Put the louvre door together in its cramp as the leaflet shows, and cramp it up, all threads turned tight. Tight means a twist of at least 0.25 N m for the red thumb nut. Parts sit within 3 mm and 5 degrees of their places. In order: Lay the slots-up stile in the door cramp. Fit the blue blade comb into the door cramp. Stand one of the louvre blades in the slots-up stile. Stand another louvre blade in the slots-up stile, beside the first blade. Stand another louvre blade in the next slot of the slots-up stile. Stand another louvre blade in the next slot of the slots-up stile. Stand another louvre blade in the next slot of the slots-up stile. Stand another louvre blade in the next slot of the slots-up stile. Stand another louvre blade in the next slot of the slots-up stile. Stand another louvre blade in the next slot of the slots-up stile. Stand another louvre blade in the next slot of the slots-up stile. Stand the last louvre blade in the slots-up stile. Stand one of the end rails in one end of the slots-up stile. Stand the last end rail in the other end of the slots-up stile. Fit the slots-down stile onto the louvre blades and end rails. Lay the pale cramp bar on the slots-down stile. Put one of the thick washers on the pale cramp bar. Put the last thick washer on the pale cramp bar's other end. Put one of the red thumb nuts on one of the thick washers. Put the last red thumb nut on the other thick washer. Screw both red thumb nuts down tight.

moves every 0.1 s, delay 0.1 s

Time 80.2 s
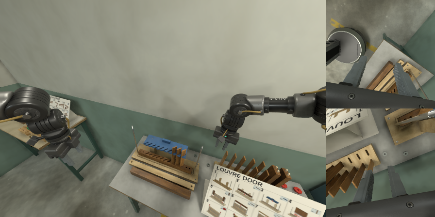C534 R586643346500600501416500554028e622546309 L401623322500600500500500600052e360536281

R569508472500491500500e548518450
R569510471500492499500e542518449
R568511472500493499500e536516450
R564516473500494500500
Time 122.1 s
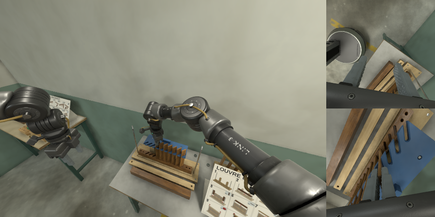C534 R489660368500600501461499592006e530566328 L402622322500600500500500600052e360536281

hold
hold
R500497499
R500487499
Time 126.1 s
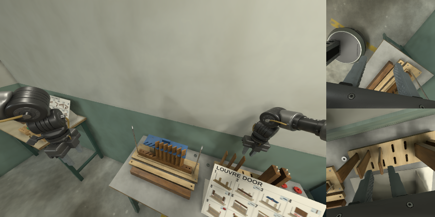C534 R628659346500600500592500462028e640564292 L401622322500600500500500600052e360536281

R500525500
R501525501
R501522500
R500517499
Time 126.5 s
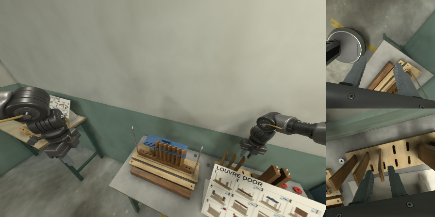C534 R628667346500600500592500462028e639568294 L401622322500600500500500600052e360536281

R499509500500500500500
hold
hold
hold
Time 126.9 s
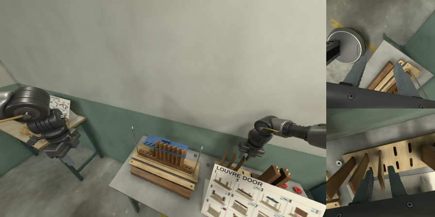C534 R628672346500600500592500462028e638570295 L401622322500600500500500600052e360536281

hold
hold
R500500499500500500472
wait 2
R500499500
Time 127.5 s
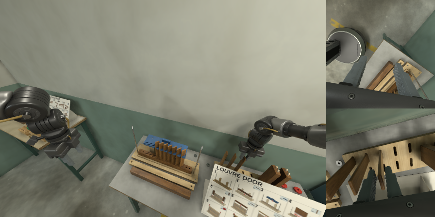C534 R628672346500600500592500462011e638570295 L401622322500600500500500600052e360536281

hold
hold
R500494500
R500485500
R500475500e504485496
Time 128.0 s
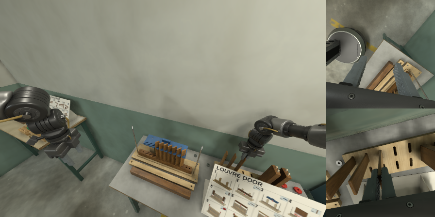C534 R628671346500600500592500462006e638570294 L401622322500600500500500600052e360536281

R499470499
R496467494500495500500
R490465485500488500500
R477466478500480500500
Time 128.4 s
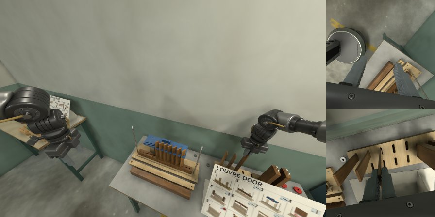C534 R627659345500600500594500465006e641563290 L401622322500600500500500600052e360536281

R461472474499475500500
R447480481499473500500e497489505
R439488495499473500500e484490523
R438493513499475500500e473491537
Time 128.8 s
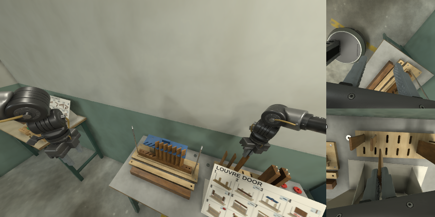C534 R615650337500600501600500493006e642560288 L401622322500600500500500600052e359536282

R441497525499477500500e464493544
R451499528500481501500e464494539
R464499523500485501500
R478498514500490501500
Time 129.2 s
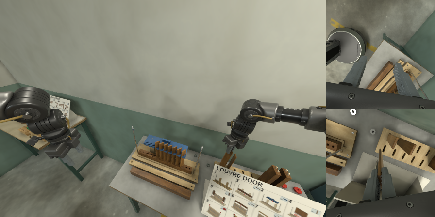C534 R593648344500600500597500523006e631556303 L402623322500600500500500600052e360536281

hold
hold
hold
hold
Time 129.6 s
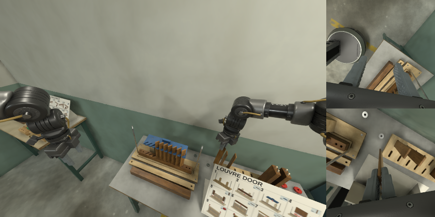C534 R587647348500600500595500532006e626556308 L402622322500600500500500600052e360536281

B500500501
B500500511
B500500528
R498499500 L498500498 B500500546
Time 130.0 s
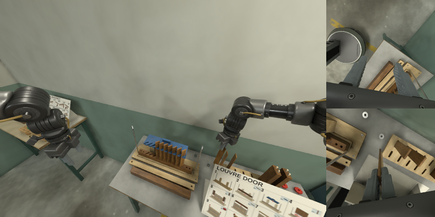C534 R587648348499600500595501532006e626556307 L401622322500600500500500600052e360536281

R496499500 B500500556
B500500559
B500500551
B500500536
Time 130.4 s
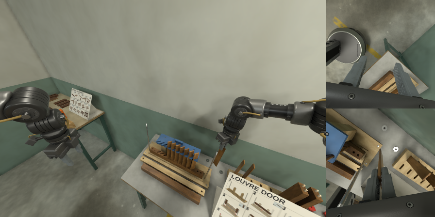C534 R587648348500600500595500532006e626556308 L401622321500600500500500600052e360536281

B500500516
R505501499 L505498501
hold
L502500501
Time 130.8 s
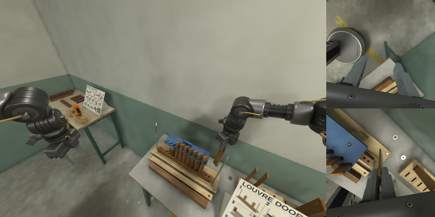C534 R587648348500600500595500532006e626556308 L401622322500600500500500600052e360536281

hold
hold
hold
hold
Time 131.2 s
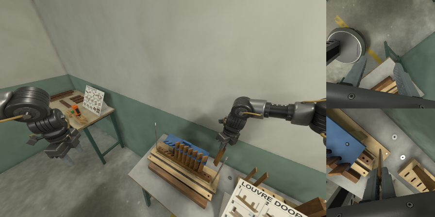C534 R587648348500600500595500532006e626556307 L402622322500600500500500600052e360536281

hold
hold
hold
hold
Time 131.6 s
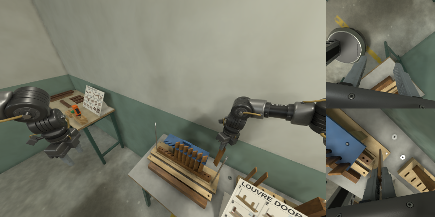C534 R587648348500600500595500532006e626556308 L401622322500600500500500600052e359536281

R496486499500497500500
R492471498500494500500e497476499
R487451497500490500500e494461498
R482440495500487500500e489450497
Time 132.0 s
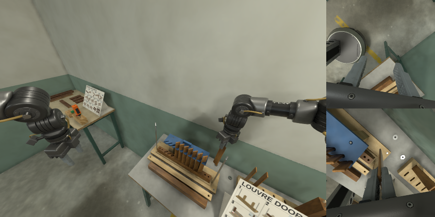C534 R586643348499600500594501535006e626552307 L401622322500600500500500600052e360536281

R476433494500485500500e483444496
R470433494500483500500e478444496
R461440494499481499500e471449500
R451450493499479499500e462453504
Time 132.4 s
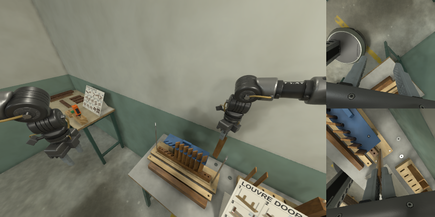C534 R578619347499600501585500552006e620532306 L401622322500600500500500600052e360536281

R440470494499478500500e455466512
R433489495500478500500e451480518
R430508497500479501500e447496525
R431521500500479500500e445508529
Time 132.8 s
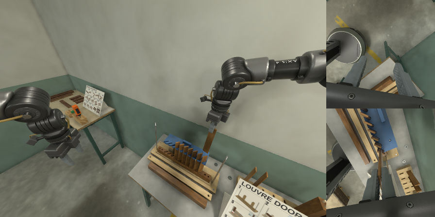C534 R556606345500600500567500574006e604519310 L401622322500600500500500600052e360536281

R434532504500479501500e445520531
R438539509500479501500
R445545515500478501500
R451549520500476501500
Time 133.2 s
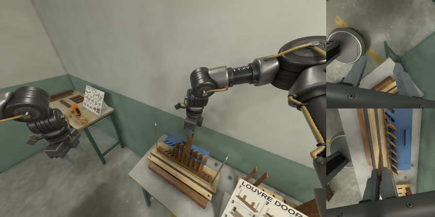C534 R531616346500600499544500590006e583524322 L402622322500600500500500600052e360536281

R457554526501474501500
R463556531501473501500
R471556535501474501500e451541510
R477553537501475500500e455543506
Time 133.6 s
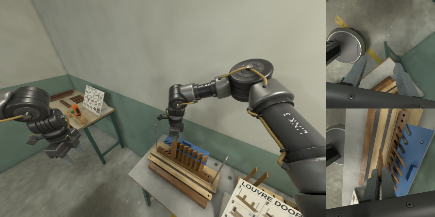C534 R513636355500600499512501599006e563538330 L402622322500600500500500600052e360536281

R484544532502480500500e467542504
R489532524502486501500e479535502
R495517514501493501500e490521501
R500507506
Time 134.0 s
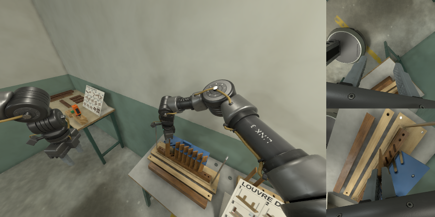C534 R506653367500600499485501599006e548554331 L402623322500600500500500600052e360536281

hold
hold
hold
R506500501501500499500
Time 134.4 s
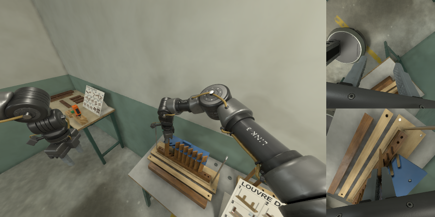C534 R505655369499600500482500598006e547557332 L401623322500600500500500600052e360536281

R511500502
R515500503
R517500503
R519500503
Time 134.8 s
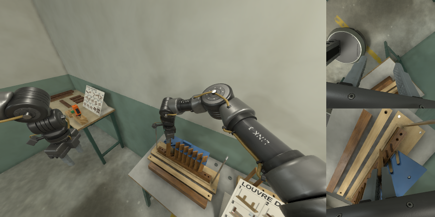C534 R509655369500600500482500598006e550556332 L402623322500600500500500600052e360536281

R519500503
R516503503e516503502
R512506502e513509502
R507508501
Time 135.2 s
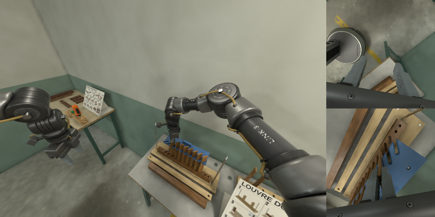C534 R515656370500600501482500598006e555556332 L401623322500600500500500600052e360536281

R503509501
R501510500
R500510499
R500508499
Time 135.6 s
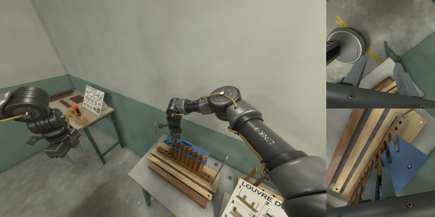C534 R517659371500600500482500598006e557559333 L401622322500600500500500600052e360536281

R500503500
hold
R501502500
hold
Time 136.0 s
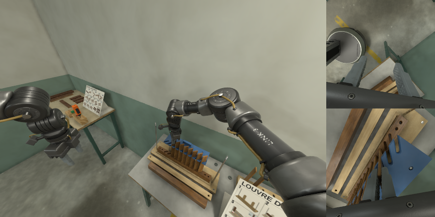C534 R517660371500600501482499598006e557560333 L402622322500600500500500600052e360536281

R501502500500500500522
hold
hold
hold
hold
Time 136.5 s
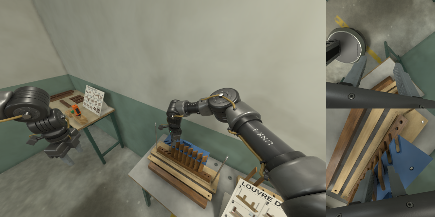C534 R517661371500600500482500598028e557561333 L402622322500600500500500600052e360536281

hold
R500493500
R500481500
R501470500500503500500
